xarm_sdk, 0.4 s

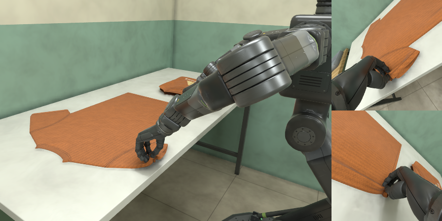R 507 -100 26, 0 0 -100, 100 0 0, 0, tips 11 49 120, 21 55 125, 3 59 125, -12 53 122, -28 55 110. L 375 397 26, 0 0 -100, -100 0 0, 0, tips 16 -49 120, 23 -60 125, 4 -57 124, -12 -53 122, -27 -56 109. Base. Camera -51 983 481, 50 -78 -37, -83 -55 3
right.set_servo_cartesian([507.1, -100.5, 25.6, -179.9, 0.0, 89.9])
right.set_gripper_position(0)
right.move_thumb(11.0, 48.7, 120.1)
right.move_index(21.4, 55.3, 124.7)
right.move_middle(3.2, 59.5, 124.7)
right.move_ring(-12.1, 52.8, 121.6)
right.move_little(-28.0, 54.8, 109.5)
left.set_servo_cartesian([375.2, 396.8, 26.4, 179.9, -0.1, -90.1])
left.set_gripper_position(0)
left.move_thumb(16.4, -48.6, 120.1)
left.move_index(23.1, -59.7, 125.5)
left.move_middle(4.1, -56.8, 123.8)
left.move_ring(-12.4, -53.4, 121.7)
left.move_little(-27.4, -55.8, 109.3)
base.move(0.0, 0.0, 0.0)

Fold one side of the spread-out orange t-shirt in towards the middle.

right.set_servo_cartesian([470.9, -100.0, 27.1, -179.8, 0.1, 89.9])
right.move_thumb(19.8, 71.7, 106.7)
right.move_index(20.1, 37.8, 117.5)
right.move_middle(4.4, 49.2, 120.2)
right.move_ring(-12.1, 52.6, 121.6)
right.move_little(-28.0, 54.3, 109.5)
left.set_servo_cartesian([338.5, 397.7, 28.0, 179.9, -0.1, -90.0])
left.move_thumb(19.1, -70.6, 107.1)
left.move_index(20.2, -39.6, 117.1)
left.move_middle(4.5, -50.0, 120.6)
left.move_ring(-12.4, -53.2, 121.7)
left.move_little(-27.3, -55.8, 109.4)
base.move(0.0, -0.1, 0.0)
